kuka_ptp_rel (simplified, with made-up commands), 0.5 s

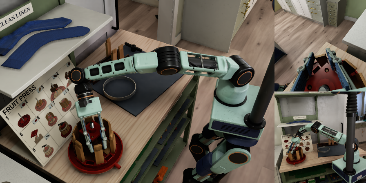R joints -39 63 -34 54 75 95 59, 509 446 150, -44 62 -65, 81 59 0, 39. Torso joints 386. Base. Camera 155 1094 1108, 21 -70 -68, -96 -28 0

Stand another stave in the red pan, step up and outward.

PTP_REL {A1 0.28, A2 -2.32, A3 0.09, A4 0.16, A5 -1.19, A6 1.41, A7 -0.02}
GRIP(39.0)
